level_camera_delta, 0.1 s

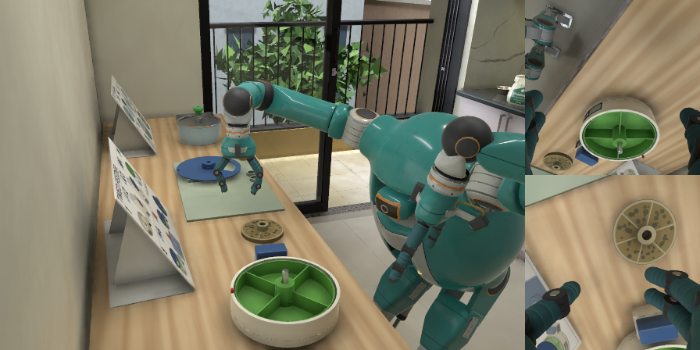R -60 515 1129, 0 100 1, 100 0 0, 61, tips 0 -40 145, 12 39 147, -12 39 147. L 269 452 703, -19 97 13, -60 -1 -80, 126, tips 0 75 145, 12 -74 147, -12 -74 147. Base. Camera 675, 0 39 92, 100 -1 0

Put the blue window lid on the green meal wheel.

R500500500500500500501t500500500i500501500m500501500 L500500500500500500500 B495473488
